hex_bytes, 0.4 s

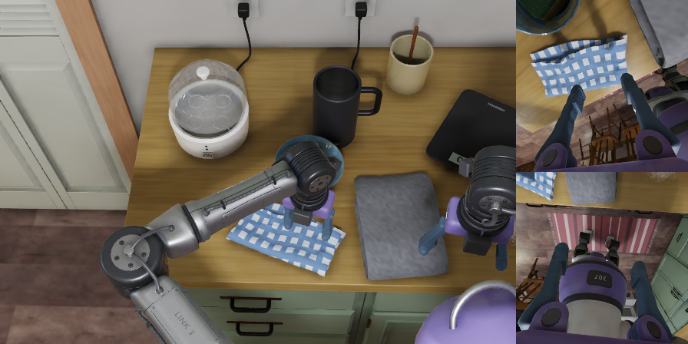R 267 926 425, 0 100 0, 97 0 -25, 100. L 40 1127 579, 0 100 0, 94 0 -35, 60. Camera 1228, -4 85 53, 100 5 0

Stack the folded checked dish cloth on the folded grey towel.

80180280080080080100080C956A137FE803876668
